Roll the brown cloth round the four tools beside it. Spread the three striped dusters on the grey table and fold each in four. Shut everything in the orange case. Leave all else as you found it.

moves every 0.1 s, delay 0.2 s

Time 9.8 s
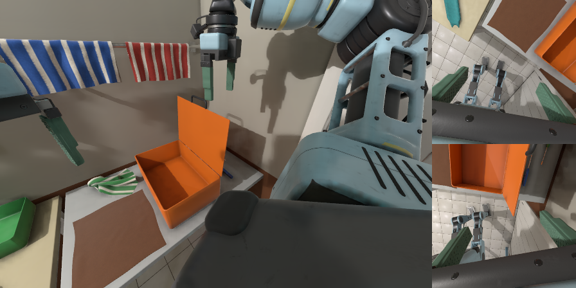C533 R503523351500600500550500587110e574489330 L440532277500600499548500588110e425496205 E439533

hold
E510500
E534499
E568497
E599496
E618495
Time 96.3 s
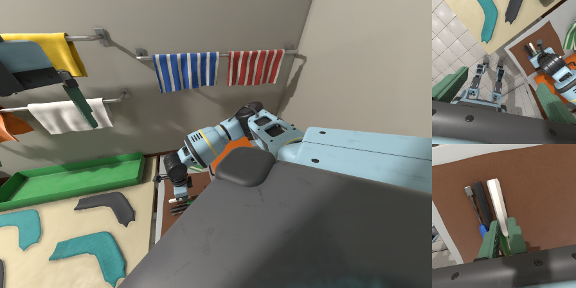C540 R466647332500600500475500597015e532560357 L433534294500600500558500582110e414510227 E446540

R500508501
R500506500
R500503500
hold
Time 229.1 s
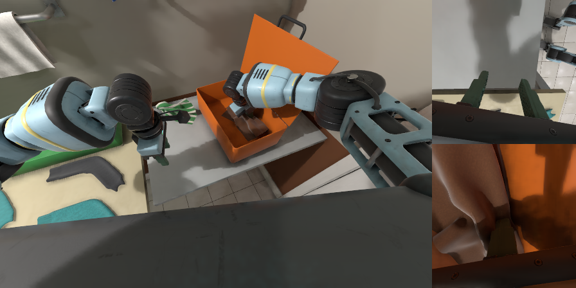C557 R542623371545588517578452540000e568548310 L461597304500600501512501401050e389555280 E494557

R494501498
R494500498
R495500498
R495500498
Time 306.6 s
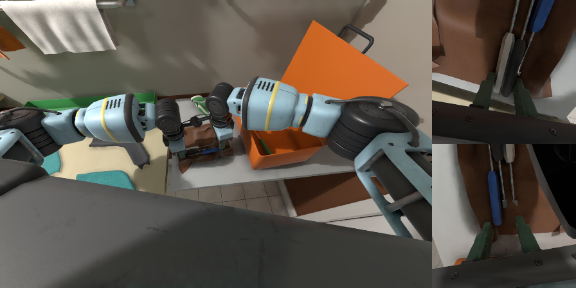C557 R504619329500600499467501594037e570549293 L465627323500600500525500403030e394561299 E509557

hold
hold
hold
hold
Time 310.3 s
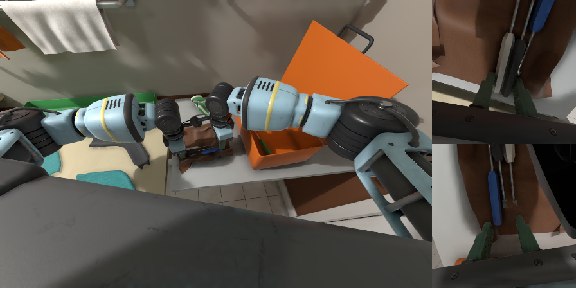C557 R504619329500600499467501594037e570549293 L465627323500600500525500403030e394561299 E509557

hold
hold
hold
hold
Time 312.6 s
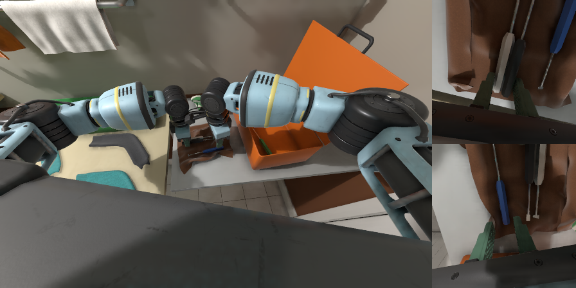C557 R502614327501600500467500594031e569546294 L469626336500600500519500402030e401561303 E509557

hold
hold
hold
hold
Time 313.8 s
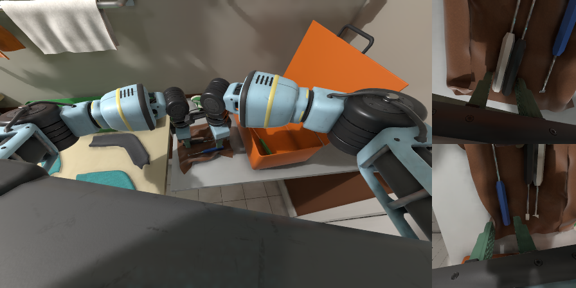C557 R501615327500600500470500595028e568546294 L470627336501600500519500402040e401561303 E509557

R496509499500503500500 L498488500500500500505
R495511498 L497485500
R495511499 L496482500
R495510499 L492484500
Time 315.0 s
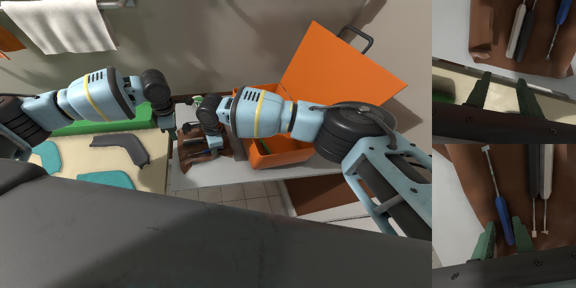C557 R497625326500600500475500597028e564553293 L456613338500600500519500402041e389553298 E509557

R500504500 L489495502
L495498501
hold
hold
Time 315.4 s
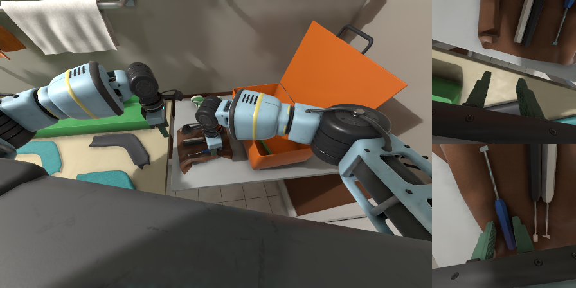C557 R497627326500600500475500597028e564554293 L450610339500600500519500402041e386552296 E509557

R500500500500500500490
R500500500500500500490 L500500500
R500500500500500500486
hold
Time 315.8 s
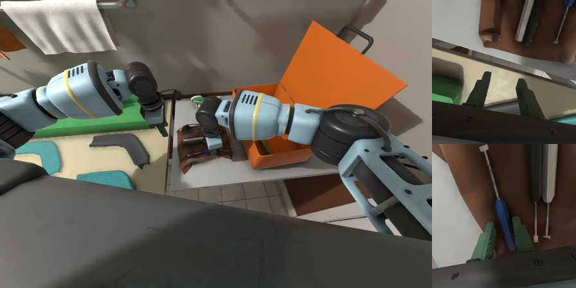C557 R497627326500600500475500597018e564554293 L450610338500600500519500402041e386552296 E509557

hold
hold
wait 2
R500498500
R499495501
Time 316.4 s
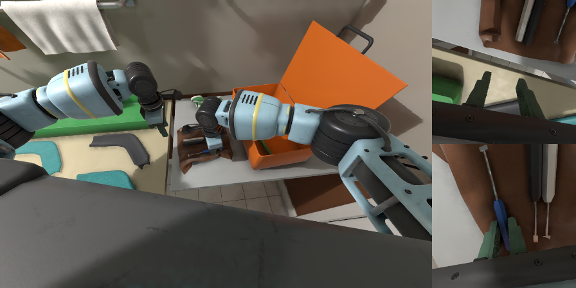C557 R497627326500600500475500597015e564554293 L450610338500600500519500402041e386552296 E509557

R499492503
R499491504
R500491506499501500500
R500493509499502500500
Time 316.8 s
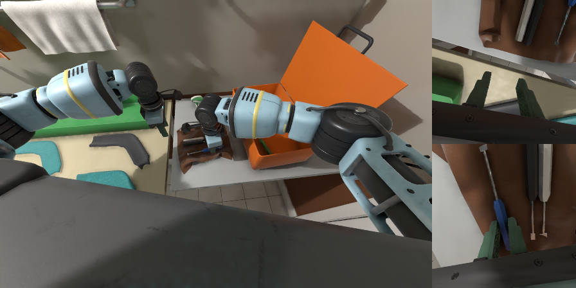C557 R497624327500600500475500597015e563553293 L450610338500600500519500402041e386552296 E509557

R500496512500503500500
R499499514500504500500
R499500514500504500500
R499501513500504500500
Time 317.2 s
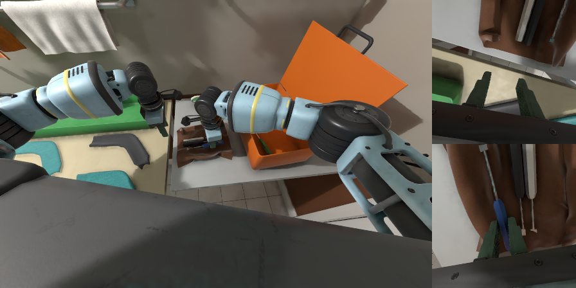C557 R497622332500600500479500598015e560552293 L450610338500600500519500402041e386552296 E509557

R500504509
R500506505
R501506502
R501505501
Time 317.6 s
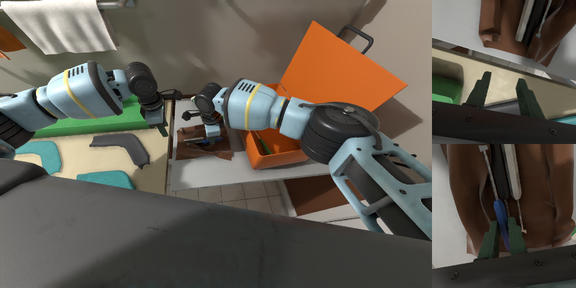C557 R496624336500600500482500598015e557553293 L450610338500600500519500402041e386552296 E509557

hold
R500501500500501500500
hold
hold
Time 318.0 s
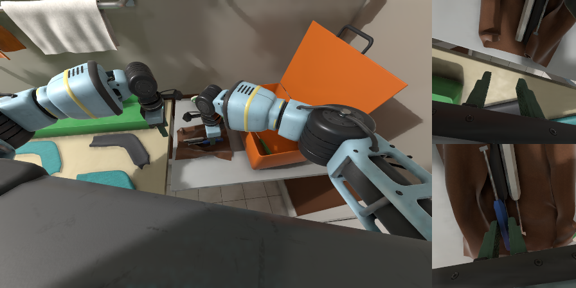C557 R496625337500600500483500599015e557554293 L450610338500600500519500402041e386552296 E509557

hold
L503502495500500500494
L508505490500501500482
L513508484e502502502
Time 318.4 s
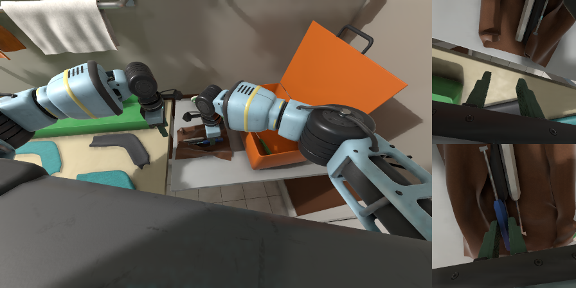C557 R496625337500600500483500599015e557554293 L450610338500600500519500402041e386552296 E509557

Re500497501 L516511479500502500484e503503502
L518512477500503500500
L518512477500503500490
L516512480
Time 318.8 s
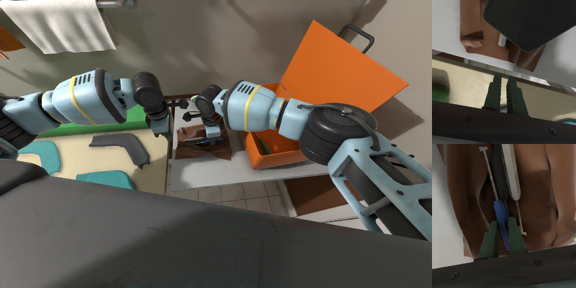C557 R496625337500600500483500599015e557553293 L457614329500600500516500401010e387554297 E509557

L514512482499501500500
L511514488
L507515494500501500500
L505515497
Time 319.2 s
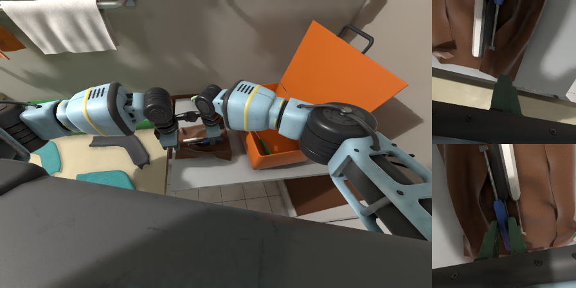C557 R496625336500600500483500599015e557553293 L463620322500600500514500401000e391557298 E509557

L504514498
L503512498
L502508498
L501504499
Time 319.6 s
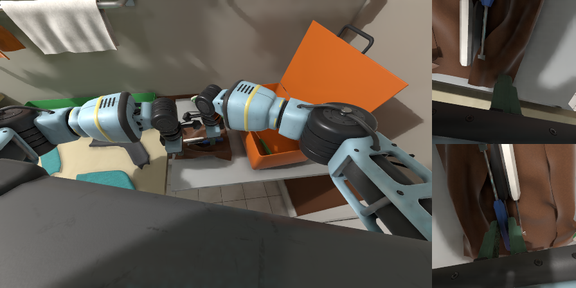C557 R496625336500600500483500599015e557553293 L465626321500600500513500401000e392561298 E509557

hold
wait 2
L500501500
L500503500
L500504500
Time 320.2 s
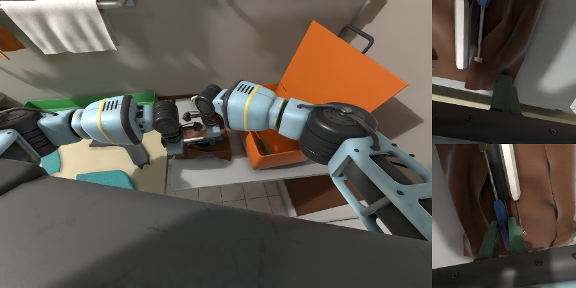C557 R496625336500600500483500599015e557553293 L465627320500600500513500401000e392561298 E509557

L500503500
L500503500
L500503500
hold
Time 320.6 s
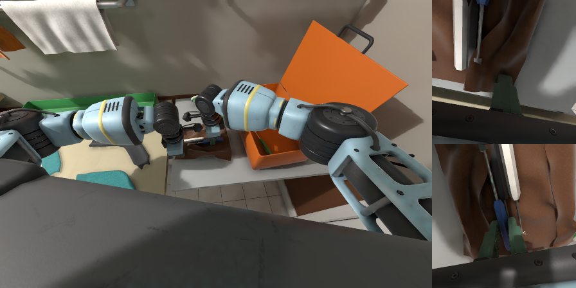C557 R496625336500600500483500599015e557553293 L465628321500600500513500401000e393562298 E509557

L500500500
hold
hold
hold
hold
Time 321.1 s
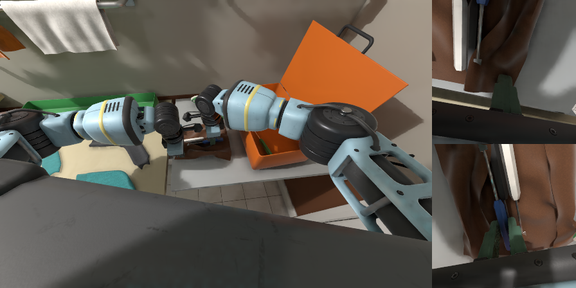C557 R496625336500600500483500599015e557553293 L465628321500600500513500401000e393562298 E509557

hold
R503499501
R507497501 L499501500
R509496501 L499501499
R509495501 L499501497
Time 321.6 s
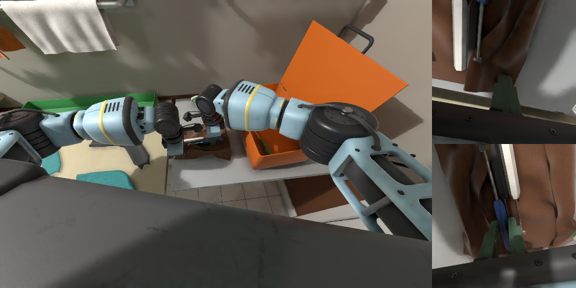C557 R498624337500600500483500599015e558553293 L465628321500600500513500401000e393562298 E509557

R509495502 L499501495
R509495502 L499501492
R507497501 L500501490
R504498501 L501501489
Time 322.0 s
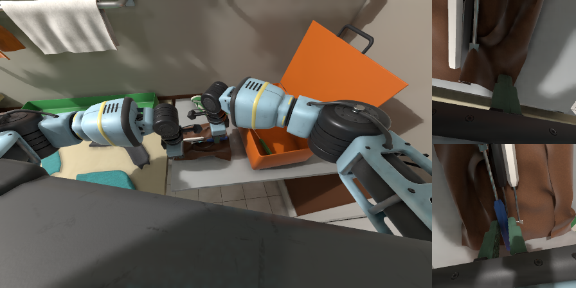C557 R502622337500600500483500599015e562551293 L465628319500600500513500401000e392562297 E509557

L502501487
L502501486
L502501486
L502501487
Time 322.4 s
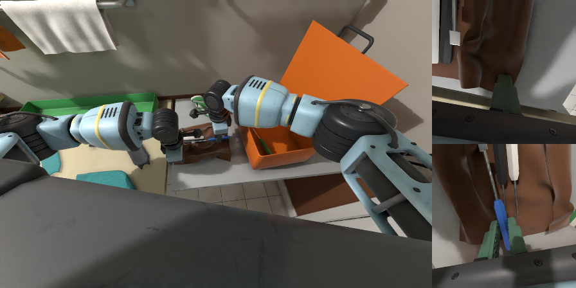C557 R503622337500600500483500599015e563551293 L465628313500600500513500401000e391563297 E509557

L502501488
L502501490
hold
hold
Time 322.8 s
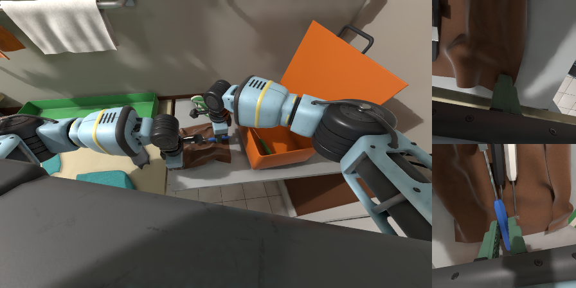C557 R503622337500600500483500599015e563551293 L466628308500600500513500401000e391564296 E509557

hold
hold
hold
R498500499 L500501497
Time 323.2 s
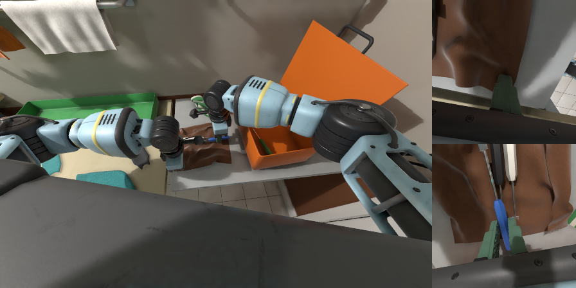C557 R503622337500600500483500599015e563551293 L466628308500600500513500401000e391564296 E509557

R495500498 L500501494
R493500497 L500501492
R492500497501500500500 L500501491
R492501497 L501501490
R492501497 L501501490
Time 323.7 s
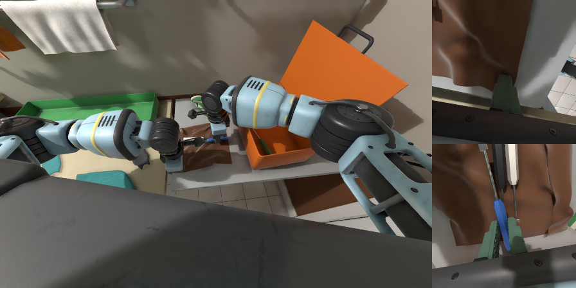C557 R501622336500600500483500599015e562551293 L467628305500600500513500401000e391564296 E509557

R493500497 L501501491
R494500498 L500501493
R497500499 L500501495
R499500500
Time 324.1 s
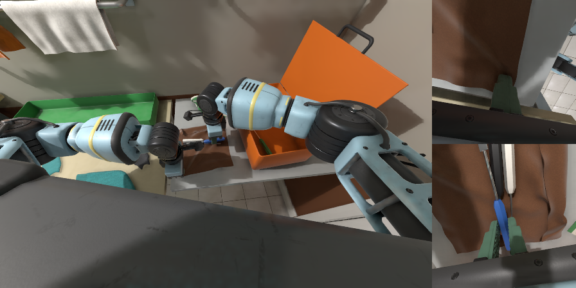C557 R497622335500600500483500599015e559552293 L467628302500600500513500401000e391565295 E509557

hold
hold
hold
hold
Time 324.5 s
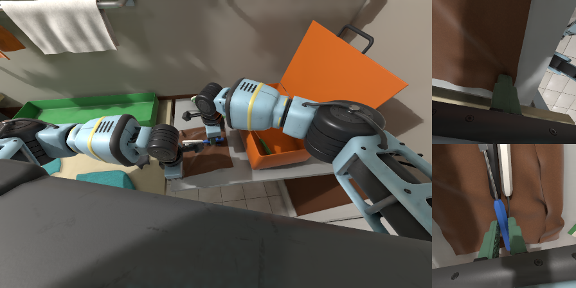C557 R497622335500600500483500599015e559552293 L467628301500600500513500401000e391565295 E509557

hold
R500502499500503500500
R500504499500505500500
R500505499499506500500
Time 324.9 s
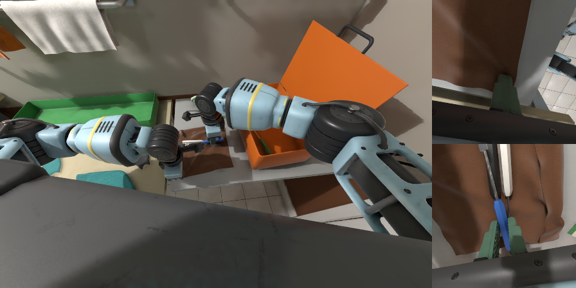C557 R497622335500600501484499599015e559552293 L467628301500600500513500401000e391565295 E509557

R500504498499506500500
R500502498500504500500
R500501500
hold
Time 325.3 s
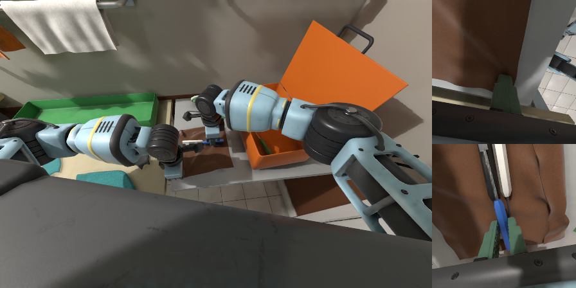C557 R497624334500600500492500600015e559553293 L467628301500600500513500401000e391565295 E509557

hold
R500500500500500500511
hold
hold
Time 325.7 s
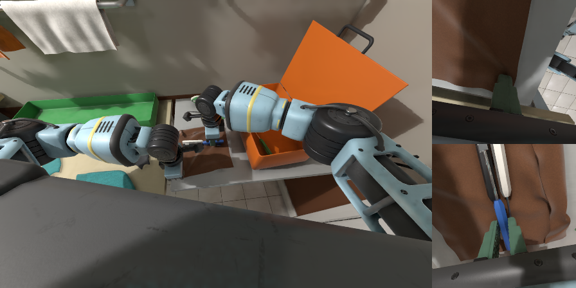C557 R497624334500600500493500600015e559553293 L467628301500600500513500401000e391565295 E509557

hold
hold
hold
hold
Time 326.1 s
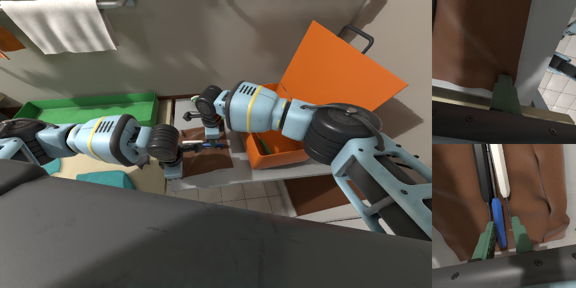C557 R497624334500600500493500600026e559553293 L467628301500600500513500401000e391565295 E509557

hold
R500497500 L499499500
R501493499500500500503 L498496501500500500510
R501487499 L497491501500500500508
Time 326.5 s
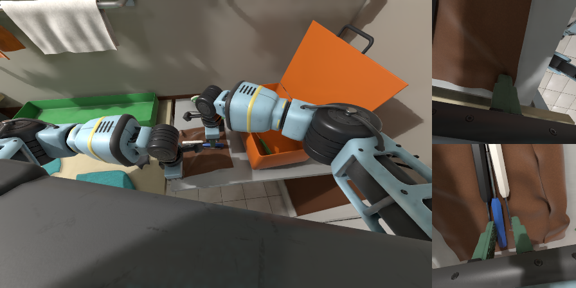C557 R497624334500600500493500600026e559553293 L467628301500600500513500401000e391565295 E509557

R502483499500501500500e505487502 L497487501500500500509
R504480500500503500500 L495485502
R506480499500505500500 L493485504500500500505
R509481499500509500500 L490486507
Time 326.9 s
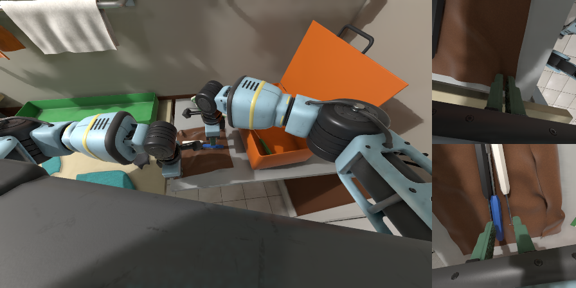C557 R498618334500600500494500600029e562549294 L466624301500600500513500401011e389563295 E509557

R512482499500513500503 L488487509500500500503
R514483499500515500500 L486489511
R516483499500517499500 L486489512500500500504
R516483498499517499500 L486489513
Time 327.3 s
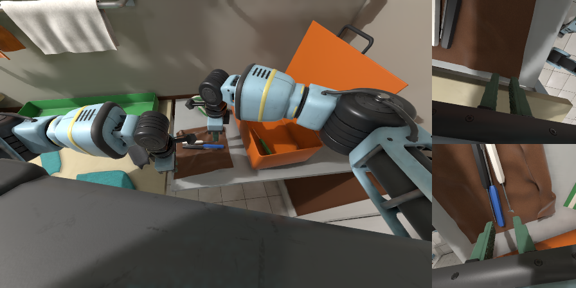C557 R502610334500600500509500600032e568545294 L461618304500600500513500401018e384559293 E509557

R516482498500517500500e516488499 L485489513500500500504e489487494
R516483499500518500500e517488498 L485490512
R516483499500518500503e516489498 L485490512500500500503
R516484498499517500500 L486490512
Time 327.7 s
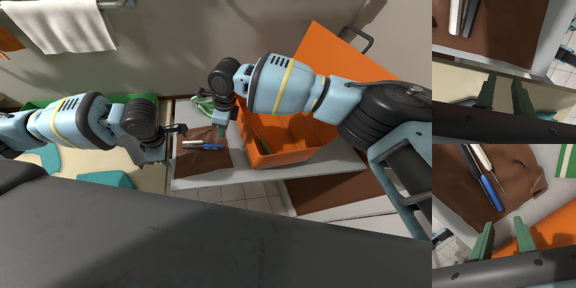C557 R509602333500600500535500594032e575540293 L455613310500600500513500401026e380554291 E509557

R518484499500517500500 L487490511
R522489499499517499500 L491493508
R527493500498518498500 L494495505
R530497501497517498500 L497498502
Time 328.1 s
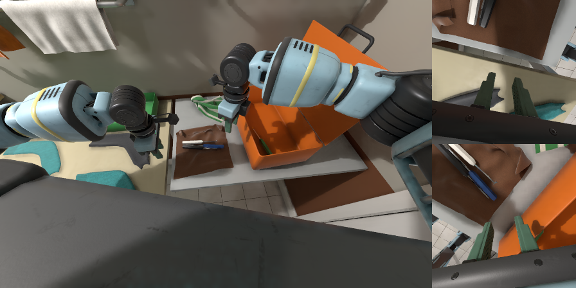C557 R516595332500600500558500581035e582536292 L449609315500600500513500401029e377551288 E509557

R532499501496517497500
R533500501496517497500e517497494
R533500501496517497500e516496494
R534500501496517497500e517498493
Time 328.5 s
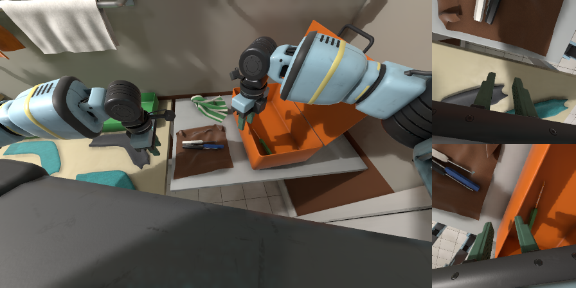C557 R529594332503600494577501564035e590536289 L448608315500600500513500401029e376550288 E509557

R532501501496516497500e515500493
R529503501497514497500e513501494
R525506501497512498500e511502495
R517512500498509499500
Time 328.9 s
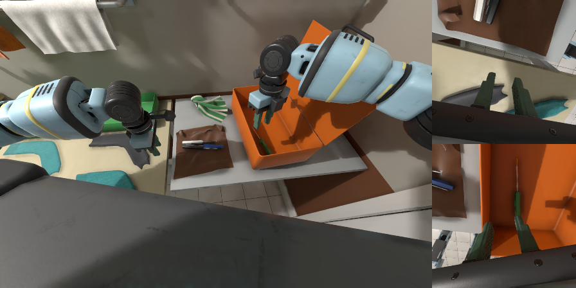C557 R543594333505599488590501543035e597536287 L448608315500600500513500401029e376551288 E509557

R509517500499505499500
R503522500
R500524500
R500524500
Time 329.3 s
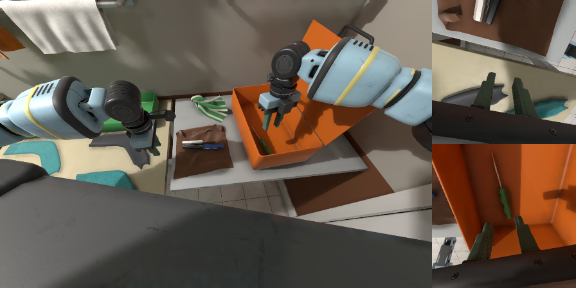C557 R550600333505599485595500532035e598539285 L448608315500600500513500401029e376550288 E509557

R500524500
R500522500
R500521500
R500515500
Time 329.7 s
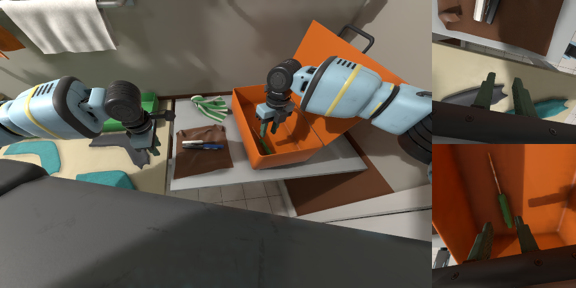C557 R550610333505599485595500532035e598545286 L448608315500600500513500401029e376550288 E509557

R500510500
R500504500
R500502500
hold
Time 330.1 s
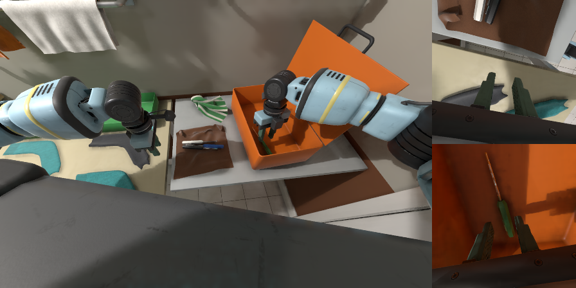C557 R550616333505599485595500532035e597547285 L448608315500600500513500401029e376550288 E509557

hold
R500502500
R500505499
R500507499e499500500
R501508499
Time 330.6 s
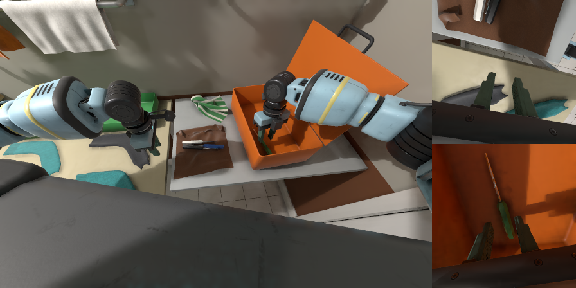C557 R550617333505599485595500532035e597548285 L448608315500600500513500401029e376550288 E509557

R501509500
R501510499
R501507500
R501505500
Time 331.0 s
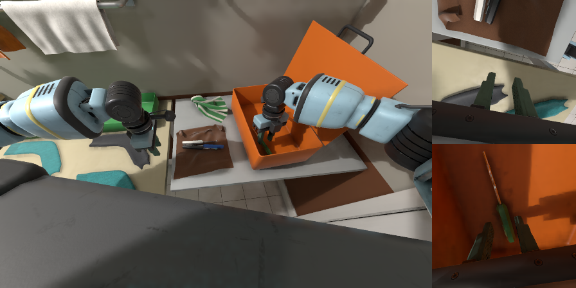C557 R550621333505599485595500532035e597549285 L448608315500600500513500401029e376551288 E509557

hold
R500501500
hold
hold
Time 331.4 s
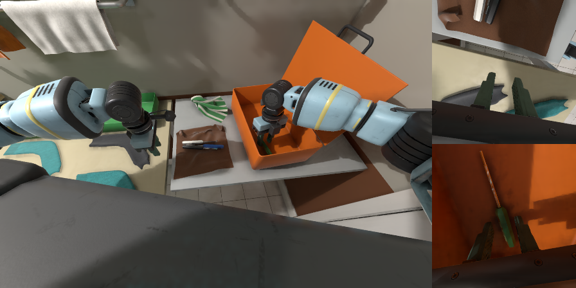C557 R551623333505599485595500532035e597550285 L448608315500600500513500401029e376551288 E509557

R500502500
R500504500
R500505500
R500505500
R500505500
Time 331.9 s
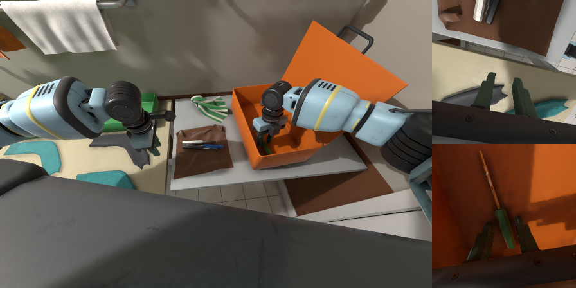C557 R551624333505599485595500532035e596551285 L448608315500600500513500401029e376551288 E509557

R500505500
R500504500501500500500
hold
hold
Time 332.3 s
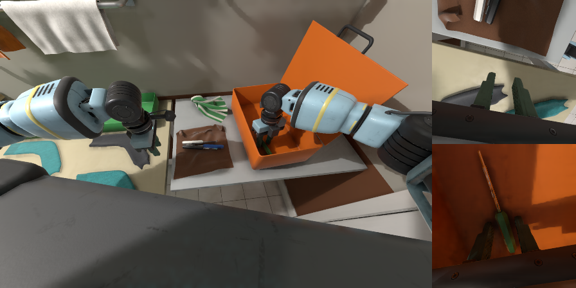C557 R550626333505599485595500532035e596552285 L448608315500600500513500401029e376551288 E509557

hold
R500500500500500500473
hold
hold
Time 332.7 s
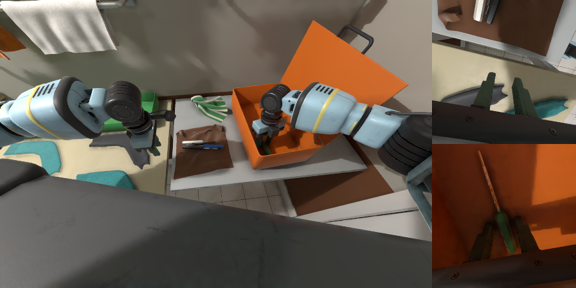C557 R551626333505599486595500532027e596552285 L448608315500600500513500401029e376551288 E509557

hold
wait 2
R500496500
R500491500
R499483500
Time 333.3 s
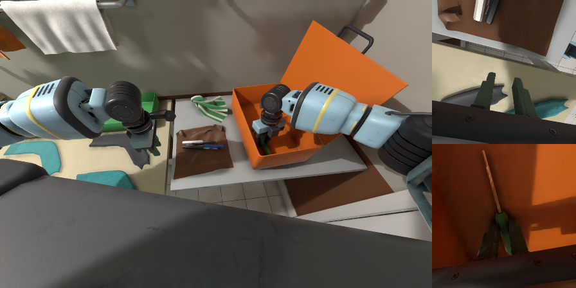C557 R551626332505599485595500532017e596552285 L448608315500600500513500401029e376551288 E509557

R499478501
R499475501
R499474501499500500500e502484501
R500473501
